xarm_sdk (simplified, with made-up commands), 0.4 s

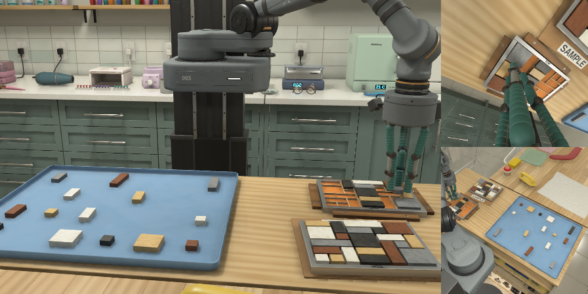R 409 489 48, 1 -1 -100, 98 -19 1, 24. Base. Camera 1324 215 406, -95 -12 -30, -12 99 0
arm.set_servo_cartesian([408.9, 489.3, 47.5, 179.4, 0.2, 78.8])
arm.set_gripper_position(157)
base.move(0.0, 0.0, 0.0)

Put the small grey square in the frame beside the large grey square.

arm.set_servo_cartesian([408.0, 489.1, 44.6, 179.6, 0.0, 78.8])
arm.set_gripper_position(0)
base.move(0.0, 0.1, 0.0)
